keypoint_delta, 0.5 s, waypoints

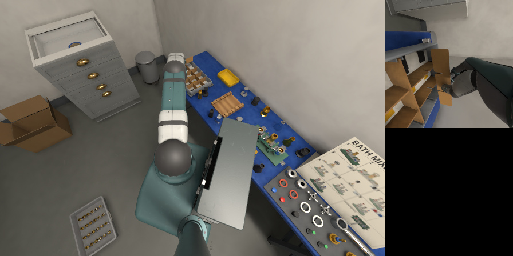R -67 766 968, 48 70 52, -69 -7 72, 0, tips 16 41 123, 22 55 125, 4 55 125. Base. Head -71 62. Camera 856, 0 88 47, 100 0 0

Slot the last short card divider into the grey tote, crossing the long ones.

R498506499503500499497500505t501506498i500497499m500498499 B500500500 E501500
